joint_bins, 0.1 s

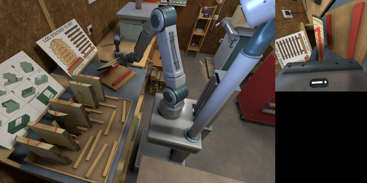R joints 40 22 -1 131 -31 -32 -73, 512 -316 212, 77 -32 -55, -50 23 -83, 22. Torso joints 599. Base. Camera 160 547 844, 14 -67 -73, -97 -23 2

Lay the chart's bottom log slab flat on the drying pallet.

135 142 126 128 120 101 122 0 128 128 128 128
